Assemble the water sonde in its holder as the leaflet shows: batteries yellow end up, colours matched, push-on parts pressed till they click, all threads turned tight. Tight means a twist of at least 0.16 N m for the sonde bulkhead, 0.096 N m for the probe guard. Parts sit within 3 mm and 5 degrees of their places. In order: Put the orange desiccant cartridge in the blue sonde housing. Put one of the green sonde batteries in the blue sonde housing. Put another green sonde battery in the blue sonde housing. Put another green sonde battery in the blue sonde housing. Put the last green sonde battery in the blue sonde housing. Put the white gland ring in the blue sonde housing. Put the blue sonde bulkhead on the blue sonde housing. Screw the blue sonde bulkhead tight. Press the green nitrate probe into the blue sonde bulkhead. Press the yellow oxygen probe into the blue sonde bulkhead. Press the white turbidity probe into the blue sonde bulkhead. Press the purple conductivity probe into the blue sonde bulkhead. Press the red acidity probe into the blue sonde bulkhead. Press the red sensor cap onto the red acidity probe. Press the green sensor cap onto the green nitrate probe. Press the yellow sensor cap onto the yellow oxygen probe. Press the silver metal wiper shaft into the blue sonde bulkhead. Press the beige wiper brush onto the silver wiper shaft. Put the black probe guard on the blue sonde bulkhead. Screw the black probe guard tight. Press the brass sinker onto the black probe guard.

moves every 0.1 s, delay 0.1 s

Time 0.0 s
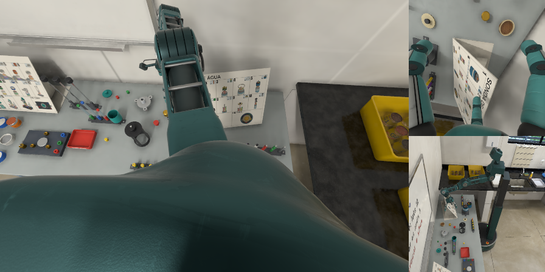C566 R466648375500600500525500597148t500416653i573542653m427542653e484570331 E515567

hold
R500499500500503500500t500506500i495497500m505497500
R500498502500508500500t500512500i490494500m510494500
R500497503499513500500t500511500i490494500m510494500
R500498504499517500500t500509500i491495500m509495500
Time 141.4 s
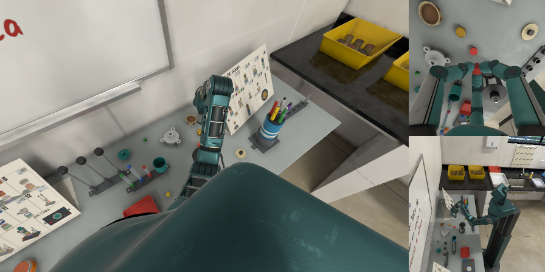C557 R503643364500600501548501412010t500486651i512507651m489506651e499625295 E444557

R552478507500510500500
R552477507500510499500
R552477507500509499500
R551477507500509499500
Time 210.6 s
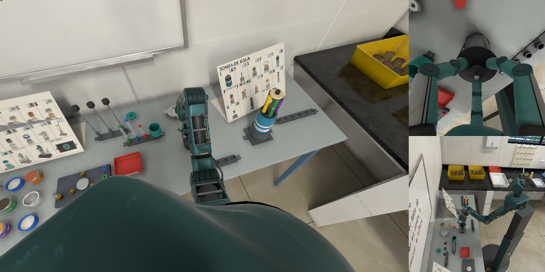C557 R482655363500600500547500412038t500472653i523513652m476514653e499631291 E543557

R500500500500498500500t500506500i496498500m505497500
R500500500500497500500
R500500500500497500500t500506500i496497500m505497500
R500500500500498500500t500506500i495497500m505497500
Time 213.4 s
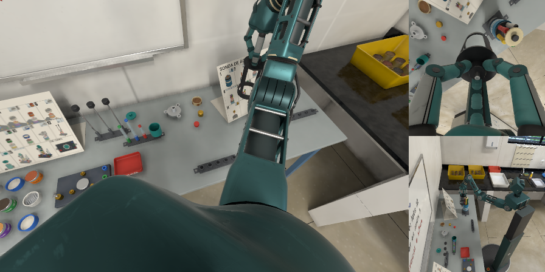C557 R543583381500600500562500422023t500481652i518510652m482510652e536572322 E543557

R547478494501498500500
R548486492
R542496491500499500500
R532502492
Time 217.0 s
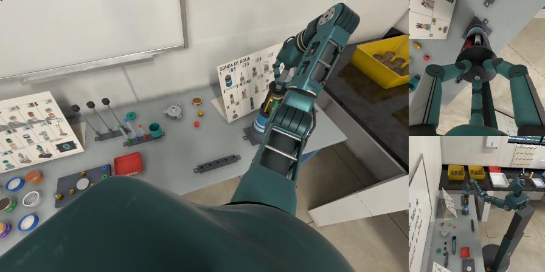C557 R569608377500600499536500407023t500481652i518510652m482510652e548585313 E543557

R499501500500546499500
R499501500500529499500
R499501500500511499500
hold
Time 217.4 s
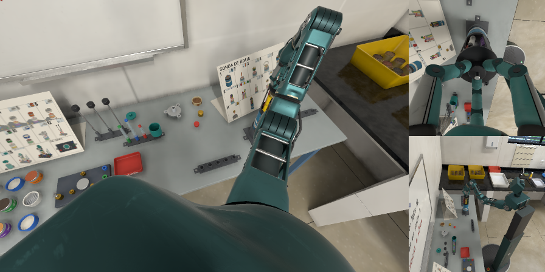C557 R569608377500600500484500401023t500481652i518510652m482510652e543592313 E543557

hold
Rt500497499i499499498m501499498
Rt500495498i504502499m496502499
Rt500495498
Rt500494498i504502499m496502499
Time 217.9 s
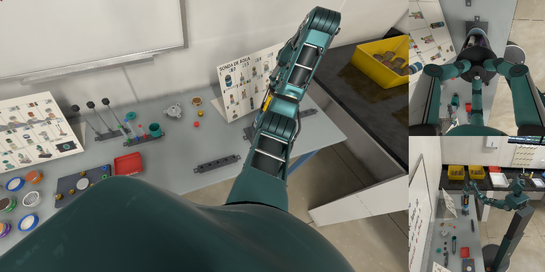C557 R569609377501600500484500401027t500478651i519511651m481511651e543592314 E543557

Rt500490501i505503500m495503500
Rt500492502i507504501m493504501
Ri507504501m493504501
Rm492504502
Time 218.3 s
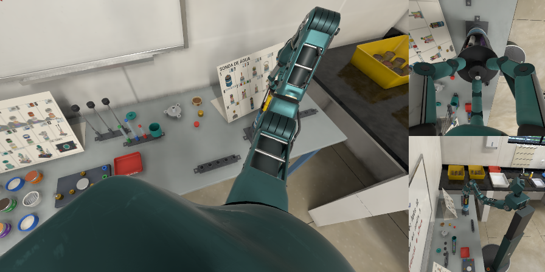C557 R569609377501600499484500401041t500469651i524514651m476514651e543592314 E543557

Rt500499502i502501501m492505503
Rm494504502
Rt500500501m495503502
Rt500501499m497502501
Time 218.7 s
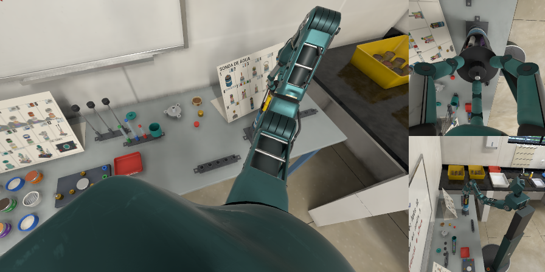C557 R569608377501600500484500401050t500467653i529517652m471517653e543592314 E543557

R500501500t500501498m499500501
R500499500m502499501
R500498499500497501500t500499500m503498501
R500498499500477501500t500499501m504498500
R501498499500456500500m502499499
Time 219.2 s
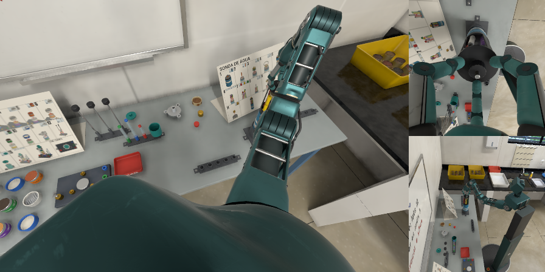C557 R569608377500600499486499401049t500468651i529517652m471517654e543591314 E543557

R502499499501446500500m500500499
R501500500501445500500m498501499
R501499501500450501500
R500499501500455501500
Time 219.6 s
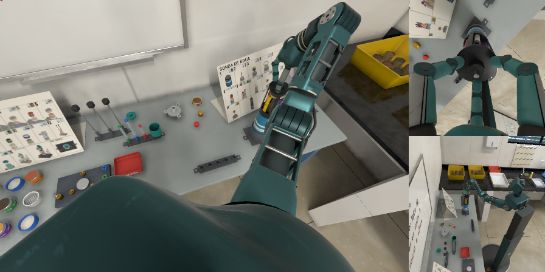C557 R569608377501600500554499416048t500467652i529517652m473516653e549584313 E543557

R500500500501464501500
R499504500501481500500
R500505500500501500500
R500504500500523500500
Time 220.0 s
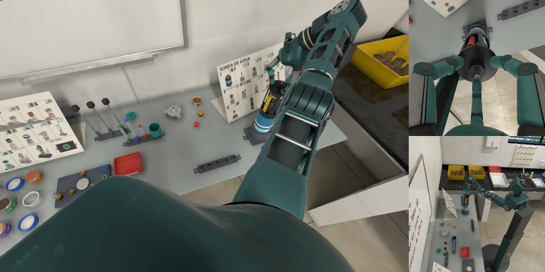C557 R569608377500600500588500452049t500467652i529517652m472516652e552570315 E543557

R501503500500539500500
R500503500500549500500
R500503500500555500500i500500501
R500503500500557500500
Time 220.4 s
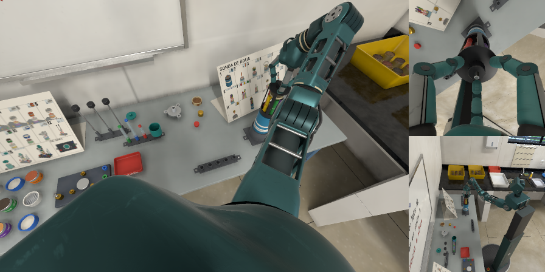C557 R569609377500600500556500417049t500467652i528516652m472516652e550583313 E543557

R500503500500556500500
R499500501500539500500i501501501
R499497501i502501501
R500497501500486500500i503502501
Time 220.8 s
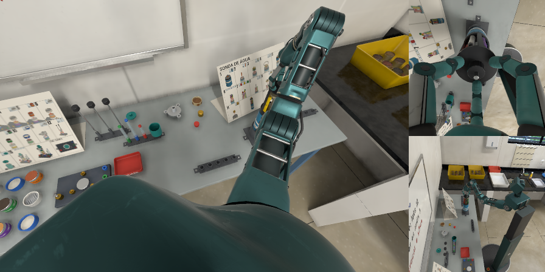C557 R569608377500600500488500401049t500467652i528516653m472516652e544591314 E543557

R501498500500460500500i501500500
R501499499501447500500i500500499
R501499499501445501500i499499499
R500499500501449501500
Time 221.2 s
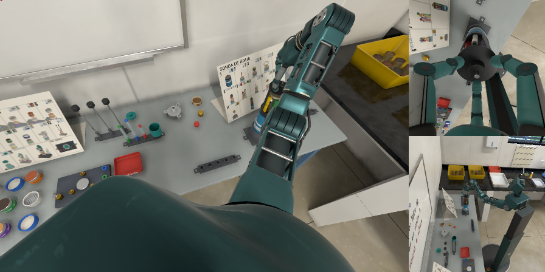C557 R569608377501600499532499405050t500467652i530517653m471516652e547587313 E543557

R500500501500454501500
R500501501500461500500
R500502500501477500500
R500505499500496500500
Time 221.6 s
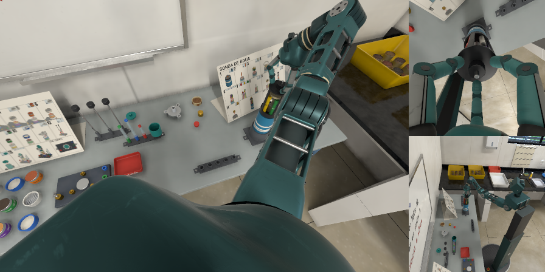C557 R569608377500600500585500447049t500467652i529517653m471516652e551572314 E543557

R501505499500519500500
R500503500500537500500
R500503500500548500500
R500503501500553500500
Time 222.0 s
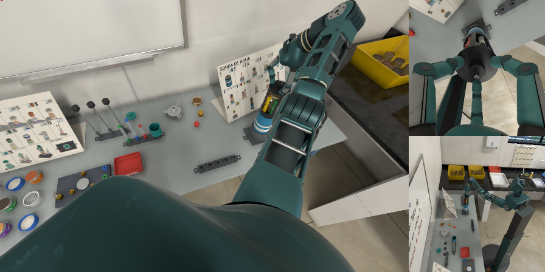C557 R569609377501600500572500431049t500467652i529517652m472516652e551579314 E543557

R500503500500556500500
R499503500500558500500i500500501
R499501501500544500500t500499501
R500498501500521500500
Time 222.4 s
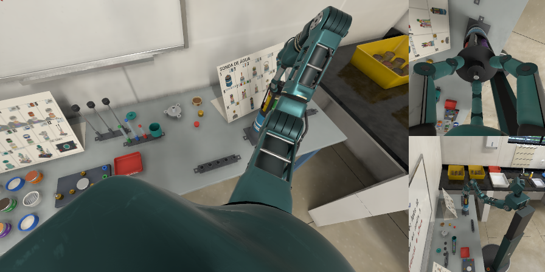C557 R569609377500600500502500400049t500467652i528516652m472516652e545591313 E543557

R500497501500492500500t500501500
R500498500500464500500t500501499i500500499
R501499499500448500500
R501499499501444500500
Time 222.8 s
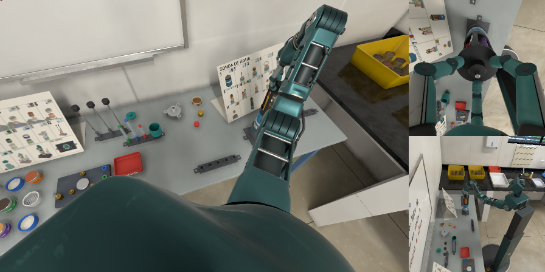C557 R569608377500600499508499400049t500467653i529516653m471517652e545590313 E543557

R501499500501448501500
R500499501501454501500
R500500501500459501500
R500502500500473500500
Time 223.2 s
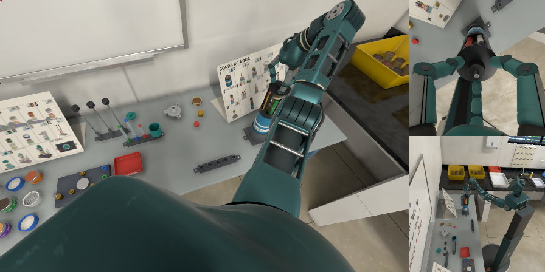C557 R569608377500600500574500433049t500467652i529516652m471517652e551577314 E543557

R500505500500492500500
R500505500500515500500
R500503500500534500500
R500503500500546500500i500500501
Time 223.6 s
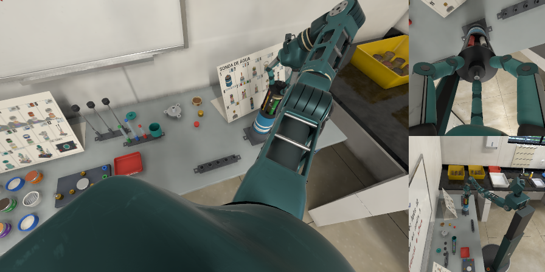C557 R569609377500600500583500445049t500467652i528516652m471516652e551573315 E543557

R500503500500552500500t500499501
R499503500500556500500i501500502
R499503500500557500500
R499503501501547500500t500499501i502501502
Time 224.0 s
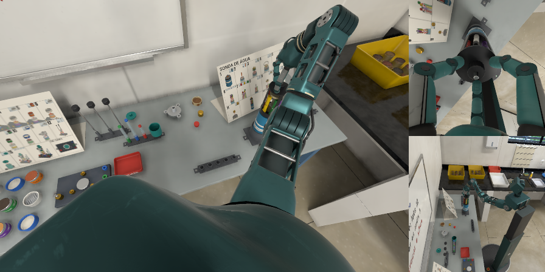C557 R569609377500600500526500404049t500467653i528516653m471517652e547588313 E543557

R500503501501526500500
Rt500501500i503502500
Rt500501499i503502499
Ri503502498
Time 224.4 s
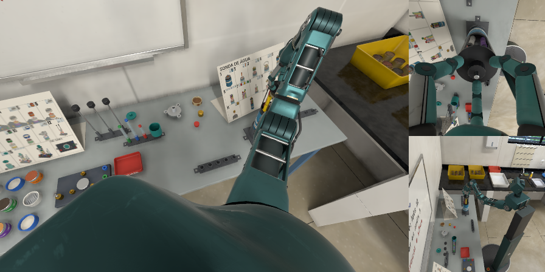C557 R569608377500600501484501401050t500466653i528516653m471517652e543592313 E543557

R500501500
R500498500
R500496500500490500500i499499501
R500497500499468500500i498499501
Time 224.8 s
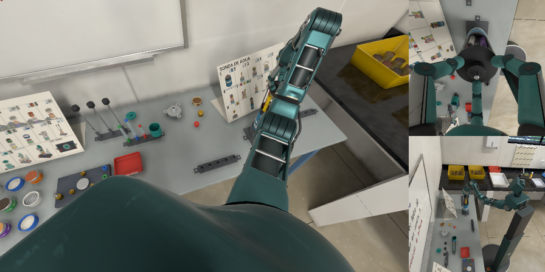C557 R569608377500600500484500401051t500467652i531518651m471516652e543592313 E543557

R500499500499451500500
R501499500500445500500
R501500500501447501500
R500500500501452501500
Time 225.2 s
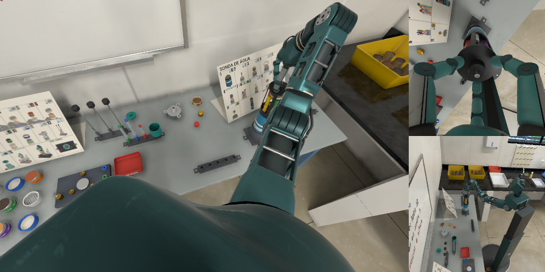C557 R569608377501600499543499410050t500467652i529517652m471517652e548585313 E543557

R500499500501457501500
R500501500500470500500
R500505500
R500505500500510500500
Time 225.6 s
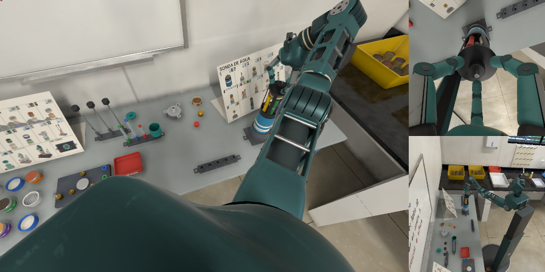C557 R569608377500600500587500450050t500467652i529517652m471517652e552571314 E543557

R501503500500531500500
R501503500500544500500i499499500
R500503500500551500500
R500503500500556500500
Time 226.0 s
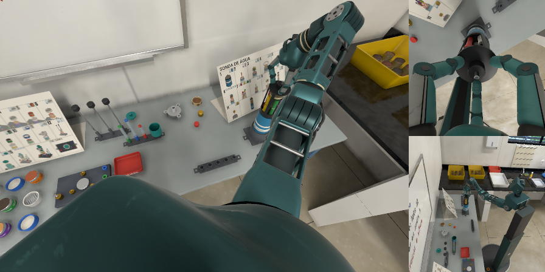C557 R569609377500600500565500424049t500467652i529517652m471516652e550581314 E543557

R499503500500558500500t500499501i499499501
R499501501500551500500
R499499501500530500500i500500501
R500497501500504500500
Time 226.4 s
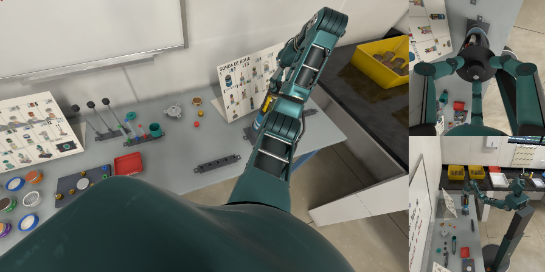C557 R569609377500600500493500400049t500467653i528516653m471517652e544591313 E543557

R500497500500475500500t500501499
R501498500500454500500i501500499
R501499499501445500500
R501500500501445500500
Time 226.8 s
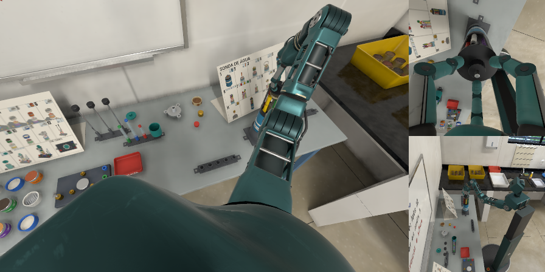C557 R569608377500600499520499402049t500467653i528516653m471517652e546588313 E543557

R500500500501451501500
R500499501500456501500
R500501501500468500500
R500504500500484500500
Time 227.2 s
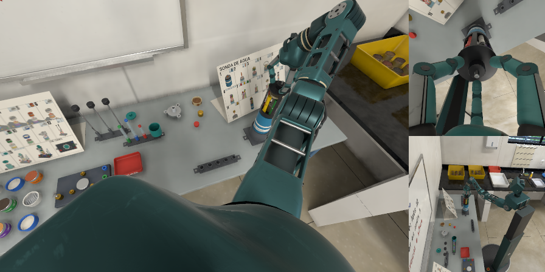C557 R569608377500600500580500440049t500467652i529517652m471517652e551575314 E543557

R500506499500505500500
R501503500500527500500
R500503500500542500500
R500503500500550500500i500500501
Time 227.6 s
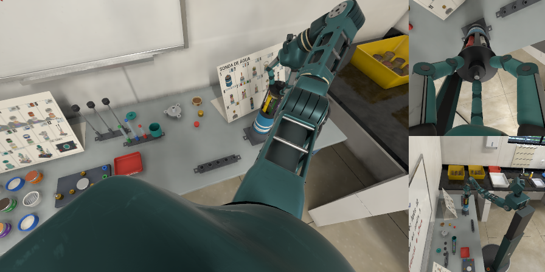C557 R569609377500600500579500438049t500467652i529517652m472516652e551576314 E543557

R500503500500555500500t500500501
R500502500500557500500
R499502501500554500500i501501502
R499500501500535500500t500499500
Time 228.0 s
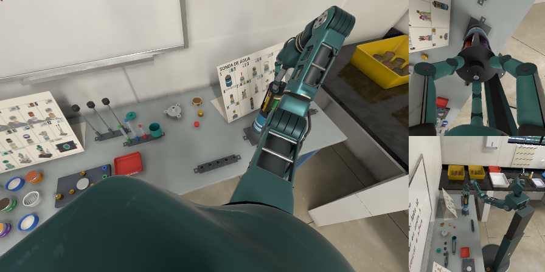C557 R569609377500600500515500401049t500467653i528516653m471517652e546590313 E543557

R500497501500510500500t500500499i501500499
R500498500500480500500
R501499500500457500500
R501499499501446500500
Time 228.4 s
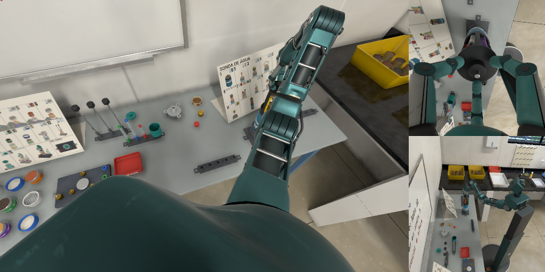C557 R569608377500600499497499400049t500467652i529516652m471517652e544591313 E543557

R501499500501445500500
R500499500501450500500
R500499501500455501500
R500501501500464501500
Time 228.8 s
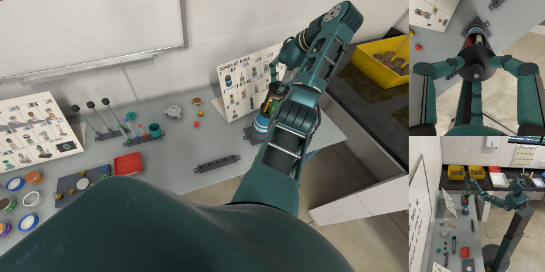C557 R569608377501600500568499426049t500467652i529517652m471517652e550580314 E543557

R500503500500480500500
R500505499500501500500
R500504500500523500500
R500503500500539500500
